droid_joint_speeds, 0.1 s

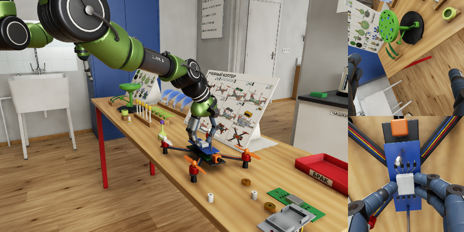R joints -8 11 62 -22 -37 -145, 575 -172 853, 0 1 -100, -97 23 0, 24, tips 0 -21 146, 12 20 147, -12 20 147. L joints 34 0 109 0 -103 0, 482 494 1065, 59 41 -70, -58 -39 -72, 126, tips 0 75 145, 12 -74 147, -12 -74 147. Torso joints 830. Base. Camera 47 -690 1148, 59 76 -27, 79 -62 -1

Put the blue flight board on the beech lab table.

[0.00, 0.00, 0.00, 0.00, 0.00, 0.00, 0.93, 0.000, 0.026, -0.008, 0.000, 0.000, 0.000, 0.000, 0.000, 0.000, 0.00, 0.00, 0.00, 0.00, 0.00, 0.00, 0.00, 0.000, 0.000, 0.000, 0.000, 0.000, 0.000, 0.000, 0.000, 0.000, 0.000, 0.000, 0.000, 0.00]
